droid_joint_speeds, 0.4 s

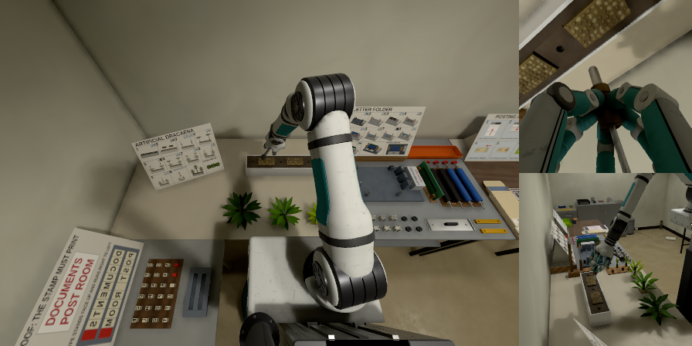R joints -12 48 101 111 -6 -101, 701 110 243, 48 0 -87, 87 0 48, 20, tips 0 -16 146, 15 -5 146, 11 15 147, -11 15 146, -15 -4 146. Torso joints 866. Base. Head 0 57. Camera 13 188 1048, 54 0 -84, 0 -100 0

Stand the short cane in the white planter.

[-0.35, 0.33, -0.37, 0.10, -0.19, 0.21, 0.97, 0.000, 0.000, 0.000, 0.000, 0.000, 0.000, 0.000, 0.000, 0.000, 0.000, 0.000, 0.000, 0.000, 0.000, 0.000, 0.000, 0.000, 0.000, 0.000, 0.00, 0.00]
